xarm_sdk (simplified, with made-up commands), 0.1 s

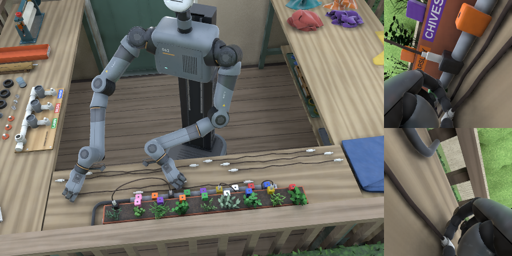R 769 -333 5, 31 -49 -81, 94 26 20, 0, tips 17 35 107, 25 58 109, 6 44 73, -13 40 65. L 542 139 4, -19 54 -82, -78 -59 -21, 0, tips 17 -34 107, 25 -57 108, 6 -44 73, -13 -40 65. Base. Camera 1218 467 1412, -56 -22 -80, -33 94 -3
right.set_servo_cartesian([769.4, -333.4, 4.8, 166.0, 32.9, 97.5])
right.set_gripper_position(0)
right.move_thumb(17.0, 34.6, 106.8)
right.move_index(24.9, 57.8, 108.8)
right.move_middle(5.6, 43.9, 72.8)
right.move_ring(-13.1, 40.2, 65.0)
left.set_servo_cartesian([542.1, 139.4, 3.9, -165.4, 32.3, -45.1])
left.set_gripper_position(2)
left.move_thumb(17.0, -34.2, 106.8)
left.move_index(24.9, -57.5, 108.4)
left.move_middle(5.6, -44.3, 72.8)
left.move_ring(-13.2, -40.3, 64.5)
base.move(0.0, 0.0, 0.0)

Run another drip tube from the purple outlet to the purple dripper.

right.set_servo_cartesian([769.6, -333.7, 4.7, 166.0, 32.9, 97.5])
right.move_thumb(19.2, 44.6, 101.8)
right.move_index(24.0, 47.5, 102.1)
right.move_middle(5.6, 43.9, 69.9)
right.move_ring(-13.1, 40.2, 62.1)
left.set_servo_cartesian([541.9, 140.1, 3.3, -165.4, 32.4, -45.1])
left.set_gripper_position(0)
left.move_thumb(18.4, -43.6, 102.8)
left.move_index(23.9, -48.9, 103.4)
left.move_middle(5.6, -44.3, 69.9)
left.move_ring(-13.2, -40.3, 61.6)
